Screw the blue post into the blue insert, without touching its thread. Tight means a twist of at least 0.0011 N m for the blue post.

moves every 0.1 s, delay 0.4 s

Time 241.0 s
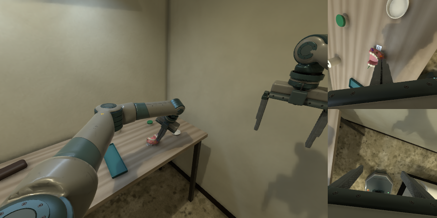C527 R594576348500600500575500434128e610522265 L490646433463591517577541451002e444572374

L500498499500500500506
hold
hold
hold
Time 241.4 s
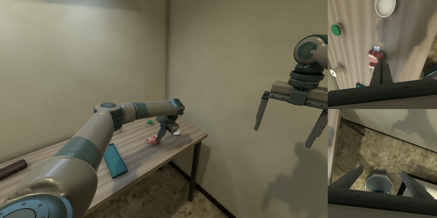C527 R594576348500600500575500434128e610522265 L490646433464591518571539441002e444571374

L500498498503491499500
L500497498511471495500
L500497498520451491500
L500497499525437489500e504507499
L500498499528432488500
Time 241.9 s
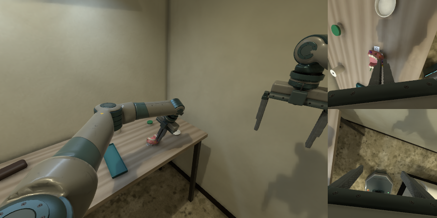C527 R594576348500600500575500434128e610522265 L490646433464592517571539441006e444571374

L500498499528430488500
L500499498529430487500
L500499498529430487500e504508500
L500498498529430487500
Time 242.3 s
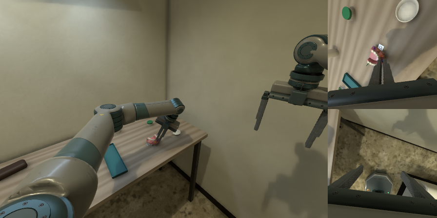C527 R594576348500600500575500434128e610522265 L490645433464592517591539484006e444573374

L500498499528430487500
L500498499528430487500
L500499499528430488500
L500499498528429488500
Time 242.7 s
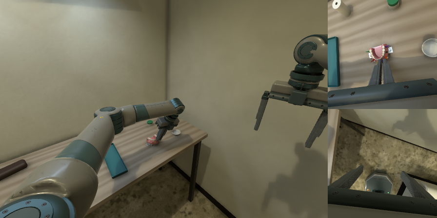C527 R594576348500600500575500434128e610522265 L490645433464592517575518563006e444576374

L500499498528429488500
L500498498528429487500e505511498
L499498498529430487500
L500498499529430487500
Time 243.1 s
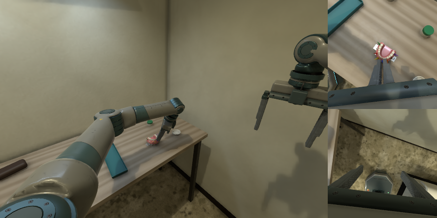C527 R594576348500600500575500434128e610522265 L490645433464592517507484598006e444578373

L500499499528430488500
L500499499528430487500e507512498
L500499499528430487500
L500498498529430488500
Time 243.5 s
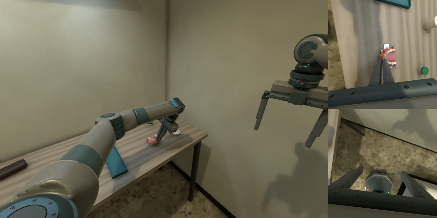C527 R594576348500600500575500434128e610522265 L490645433464592517433462564006e445582373

L500498498529430488500
L500499498528430487500
L500499498528430487500e508515496
L500499499528430487500
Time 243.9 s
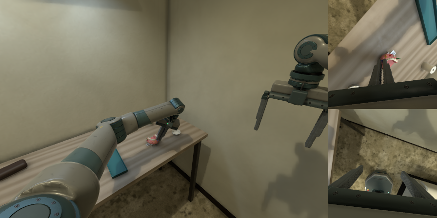C527 R594576348500600500575500434128e610522265 L490645433464592517407466484006e445586372

L499499499529429488500
L499501499526438489500
L499501499517458493500
hold
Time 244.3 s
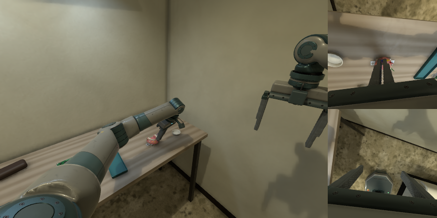C527 R594576348500600500575500434128e610522265 L490645433464592517447494415006e447592370

hold
hold
L500498498501500500500
hold
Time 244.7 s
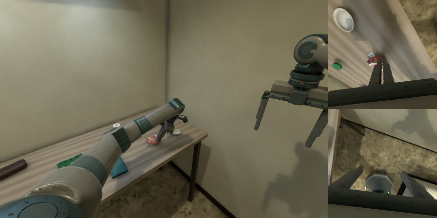C527 R594576348500600500575500434128e610522265 L490645433464592517515524404006e449597369

hold
L500498499500500500497
hold
L500499499499501500500
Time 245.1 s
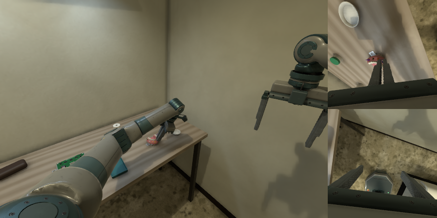C527 R594576348500600500575500434128e610522265 L490645433463592517521526406006e449597368

L500499498493518503500
L500499498484540507500e498488504
L500499498477558510500
L500499499473566512500
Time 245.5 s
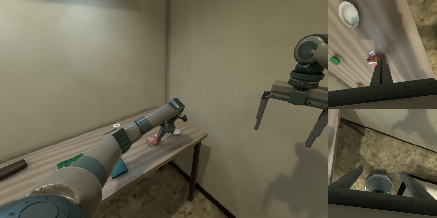C527 R594576348500600500575500434128e610522265 L490645433463591517521526406002e449597368

L500499499472569513500
L500499498472570513500e498483506
L500498498472570513500
L500498498472570512500
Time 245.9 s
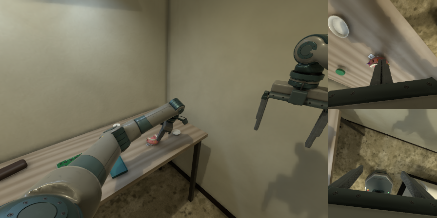C527 R594576348500600500575500434128e610522265 L490646433463591517487513402002e448595369

L500498498471570513500
L500498498471570513500
L499498498471570513500
L499498498472570513500e500486503
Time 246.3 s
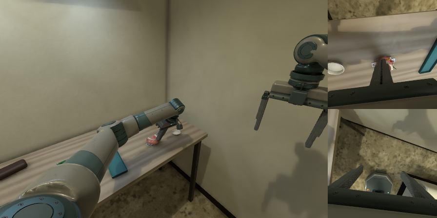C527 R594576348500600500575500434128e610522265 L490645434463591518422480441002e446589371

L499498498472570513500
L499498498472570513500
L499498498472570513500
L499498498472570513500
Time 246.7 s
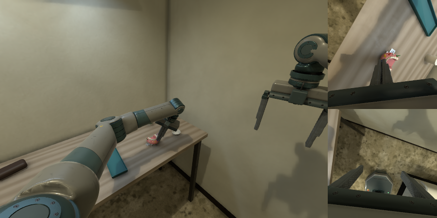C527 R594576348500600500575500434128e610522265 L490645433463591517411460523002e445585372

L499498498472570513500e504489503
L499498498472570514500
L499498498472570514500
L499498498472570514500
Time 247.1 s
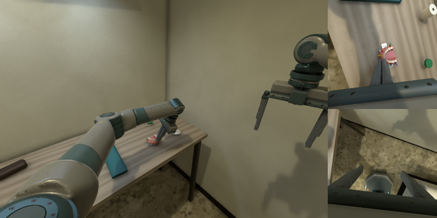C527 R594576348500600500575500434128e610522265 L490646433464592517464469588002e444581373

L499498499471570513500
L499498499471570513500e505488502
L499498499472570513500
L499498499472570513500
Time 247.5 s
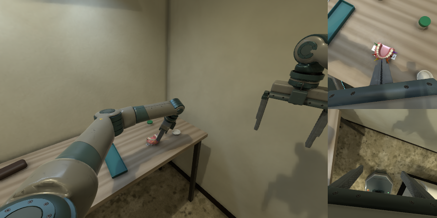C527 R594576348500600500575500434128e610522265 L490646433464592517542499591002e444577373

L499498499472570513500
L500498499472569513500
L500498498479553510500
hold
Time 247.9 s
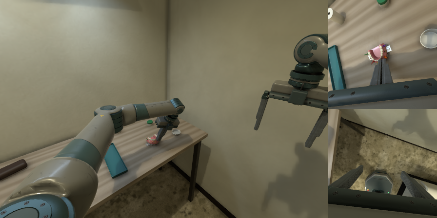C527 R594576348500600500575500434128e610522265 L490645433464592517591531529002e444573374

L500498498495513502500
hold
hold
hold
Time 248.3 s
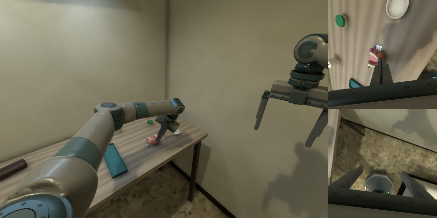C527 R594576348500600500575500434128e610522265 L490645433463591517577540451002e444571374

hold
R500499498
hold
hold
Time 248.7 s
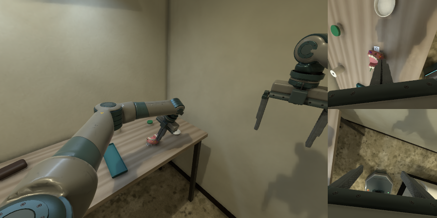C527 R594576348500600500575500434128e610522265 L490645433464592517570539440002e444571374

L500497498
hold
hold
L500497498500500500506
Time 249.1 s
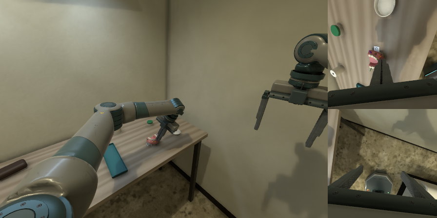C527 R594576348500600500575500434128e610522265 L490645433464592517570539440002e444571374

hold
hold
hold
L500499499504491499500
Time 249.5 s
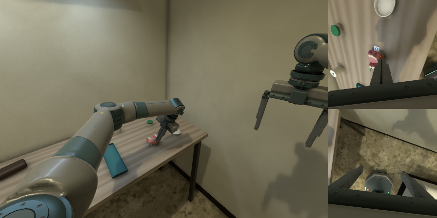C527 R594576348500600500575500434128e610522265 L490645433464592517570539440002e444571374

L501498498512471495500
L501497498520451491500
L501497498525439489500e505505500
L500498498527433488500
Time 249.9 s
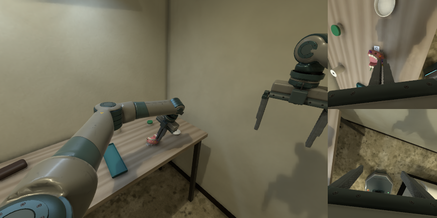C527 R594576348500600500575500434128e610522265 L490645433464592517570539440006e444571375

L500498499528432488500
L500499499528431488500
L500498499528431487500
L500499498528431487500
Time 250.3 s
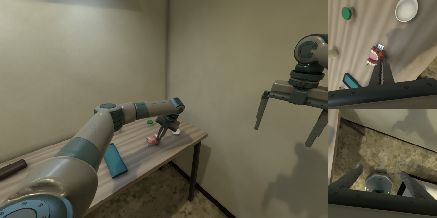C527 R594576348500600500575500434128e610522265 L490645433464592517590539483006e444572374

L500498498528431487500e503508499
L500498498528431488500
L500498499528431488500
L500499499528431488500
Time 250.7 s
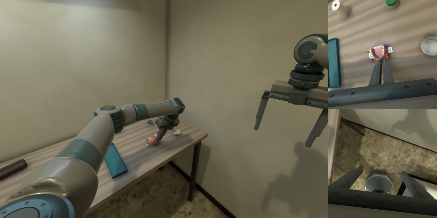C527 R594576348500600500575500434128e610522265 L490645433463591517577519561006e444575374

L500499499528431488500
L500499498528431487500
L499498498528430487500
L499498498528430487500e505512498
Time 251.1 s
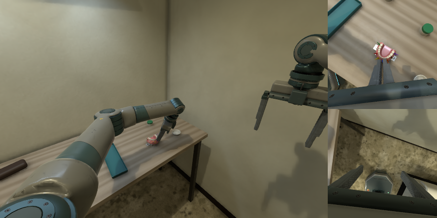C527 R594576348500600500575500434128e610522265 L490645433464591517511486598006e444578373

L500499499528430487500
L500499499528429487500
L500499499529429487500e507513498
L500498499529428487500
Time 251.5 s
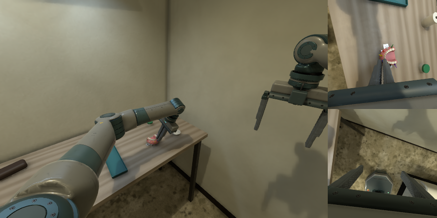C527 R594576348500600500575500434128e610522265 L490645433463591517437462568006e444582373

L500499498529428487500
L500500499529427487500
L499501499525439490500
L499500499516461494500
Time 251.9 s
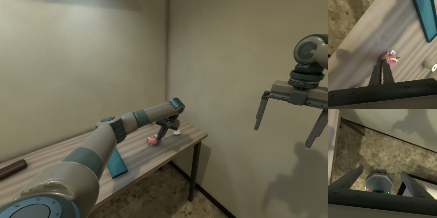C527 R594576348500600500575500434128e610522265 L490645433464592517407465489006e445586372

L499500498508482497500
hold
hold
L500498499
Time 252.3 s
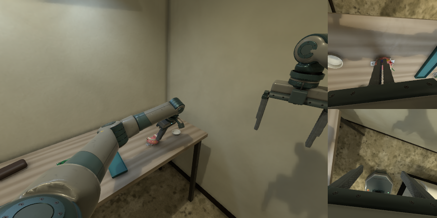C527 R594576348500600500575500434128e610522265 L490645433464592517443492418006e447591370

hold
hold
L500498499500500500497
hold
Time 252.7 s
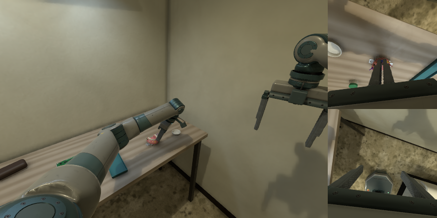C527 R594576348500600500575500434128e610522265 L490645433463591517457500410006e447593370

hold
hold
L500499498497509502500e502494502
L500499498488530506500
L500499498479551509500
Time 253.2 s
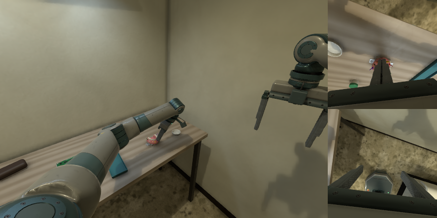C527 R594576348500600500575500434128e610522265 L490645433463592517457500410002e447592370

L499499498473565512500
L499499498471570513500
L499499498471572513500
L500499498471572513500
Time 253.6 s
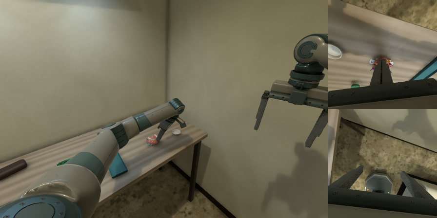C527 R594576348500600500575500434128e610522265 L490645433463591517448495415002e447591370

L500499498471571513500e502485504
L500499498472570513500
L499499498472569513500
L499499498472569513500
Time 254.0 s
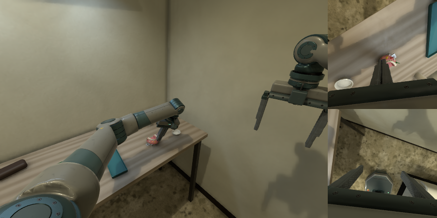C527 R594576348500600500575500434128e610522265 L490645433463591517408467478002e445587372

L499499498472569513500
L499499498472569513500
L499499498472569513500e504488503
L499499498472569512500
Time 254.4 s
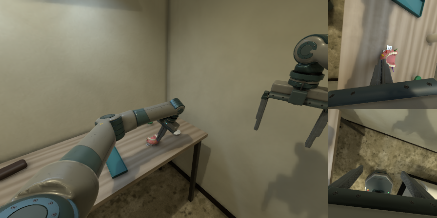C527 R594576348500600500575500434128e610522265 L490645433463591517430461560002e444582373

L499499498472569512500
L499499498472569512500
L500499498472569513500
L500499498472569513500
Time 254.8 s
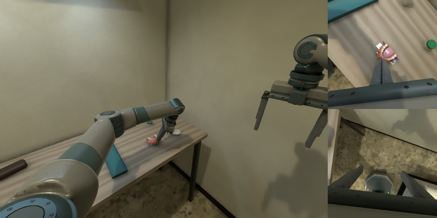C527 R594576348500600500575500434128e610522265 L490645433463591517501482598002e444579373

L500499498472569513500
L499499498472569513500e505490502
L499499499472569512500
L499499499472569512500
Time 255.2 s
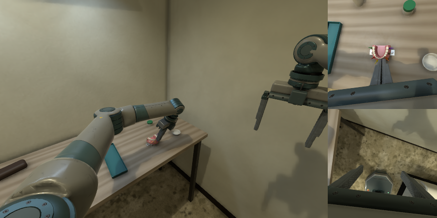C527 R594576348500600500575500434128e610522265 L490645433464592517571515569002e444575374

L499499499477557510500
L500499498486536507500
hold
L500499499498506501500
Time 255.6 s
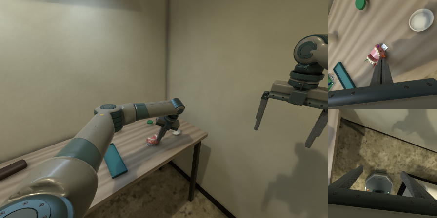C527 R594576348500600500575500434128e610522265 L490645433463591517592538492002e444572374

hold
hold
hold
L499499499500499500507
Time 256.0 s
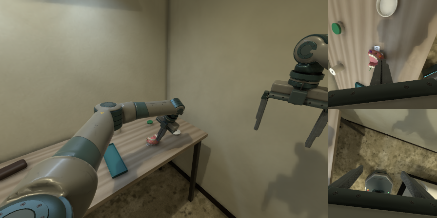C527 R594576348500600500575500434128e610522265 L490645433463591517571540442002e444571374

hold
hold
L501498498
L501497498
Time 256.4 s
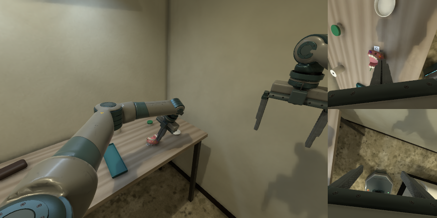C527 R594576348500600500575500434128e610522265 L490645433464592517570539441002e444571375

L502494498
L505488497500500500518
L511472494
L517458491
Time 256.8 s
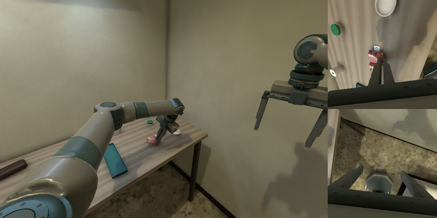C527 R594576348500600500575500434128e610522265 L490646433463592517571539441007e444571374

L515461492
hold
L503490497
hold
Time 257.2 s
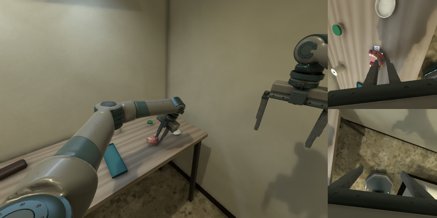C527 R594576348500600500575500434128e610522265 L491642433463592517571539441025e445570374

hold
hold
hold
hold
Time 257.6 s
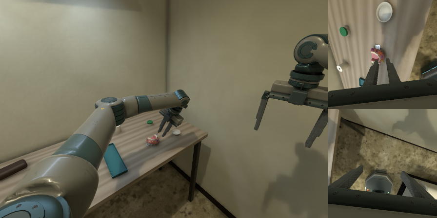C527 R594576348500600500575500434128e610522266 L495633431463592517571539441025e446566375

hold
hold
hold
L500499499
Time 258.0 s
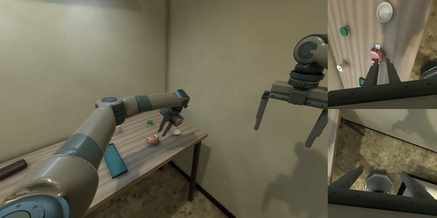C527 R594576348500600500575500434128e610522265 L495633431463592517571539441025e447566375

hold
hold
hold
hold
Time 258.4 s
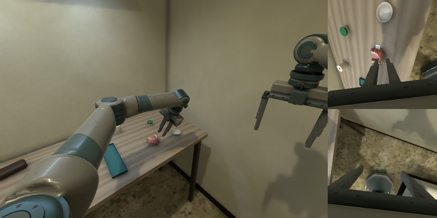C527 R594576348500600500575500434128e610522265 L495633431463592517571539441025e447566375

hold
L500499498
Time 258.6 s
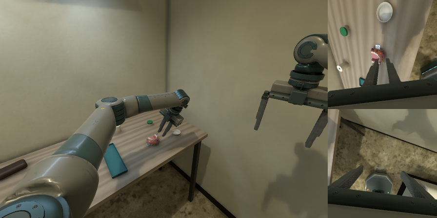C527 R594576348500600500575500434128e610522265 L495633431463592517571539441025e447566375

done
